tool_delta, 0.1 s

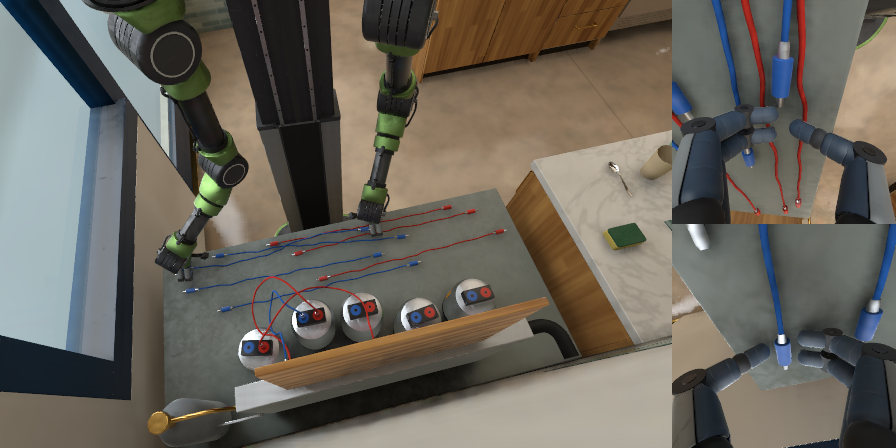R -569 1245 467, -18 98 -9, 11 -7 -99, 27, tips 0 -23 130, 12 21 130, -12 21 131. L 114 1241 625, 19 98 -6, -6 7 100, 11, tips 0 14 128, 12 -14 130, -12 -14 130. Base. Camera 1250, -3 89 46, 100 3 0

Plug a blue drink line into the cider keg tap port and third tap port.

R501500504500500500501t500500500i500500500m500500500 L499500508500500500501t500501501i500500501m500500501 B500500500
